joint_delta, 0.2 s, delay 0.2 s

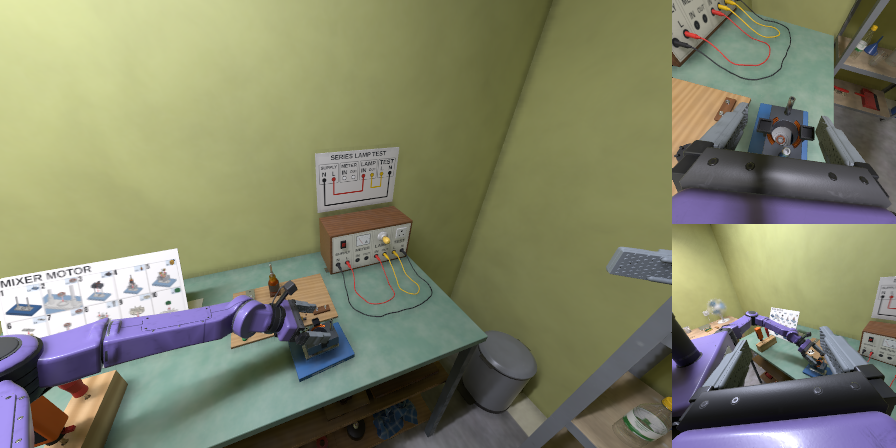R joints 141 101 83 128 146 69 -58, 322 -211 1365, 20 98 -7, 98 -20 1, 94. L joints 90 69 70 114 92 20 -23, 544 162 947, 50 -65 -57, -79 -61 0, 94. Torso joints 769. Base. Camera 138 19 1510, 85 19 -50, 22 -98 0

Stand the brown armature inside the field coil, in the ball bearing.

L551522508427475541572488 B500500500
